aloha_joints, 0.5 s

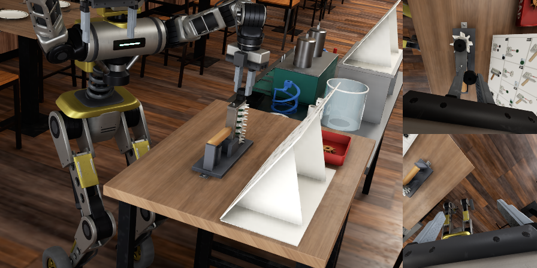R joints 152 25 -137 59 -39 110 -160, 445 -260 365, 0 0 -100, 0 -100 0, 110. L joints 119 10 -110 48 -60 99 140, 553 105 209, 0 0 -100, 97 26 0, 26. Torso joints 319. Base. Camera 1616 -908 741, -70 58 -42, 60 79 10
[2.077, 0.171, -1.914, 0.831, -1.043, 1.735, 2.451, 0.23, 2.659, 0.439, -2.386, 1.029, -0.683, 1.923, -2.801, 1.00, 0.319, 0.000, 0.000, 0.000]

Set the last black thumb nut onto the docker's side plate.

[2.065, 0.178, -1.932, 0.869, -1.033, 1.694, 2.658, 0.12, 2.659, 0.440, -2.386, 1.030, -0.683, 1.923, -2.801, 1.00, 0.319, 0.000, 0.000, 0.000]
